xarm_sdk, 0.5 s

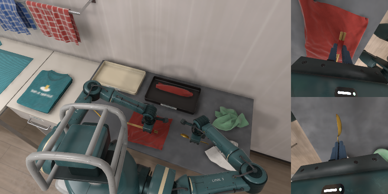R 399 -313 82, 0 -1 -100, 100 -1 0, 2. L 383 -59 71, 1 0 -100, -100 -1 -1, 16. Base. Camera -62 -217 1122, 52 21 -83, 33 -94 -3
right.set_servo_cartesian([399.4, -312.6, 82.1, 179.9, 0.4, 89.7])
right.set_gripper_position(14)
left.set_servo_cartesian([383.1, -59.2, 71.2, -179.7, 0.1, -89.4])
left.set_gripper_position(126)
base.move(0.0, 0.0, 0.0)

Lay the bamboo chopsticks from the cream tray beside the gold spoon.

right.set_servo_cartesian([399.4, -312.2, 82.4, 179.9, 0.4, 89.7])
right.set_gripper_position(0)
left.set_servo_cartesian([383.2, -58.6, 71.2, -179.7, 0.0, -89.4])
left.set_gripper_position(82)
base.move(0.0, -25.7, 0.0)
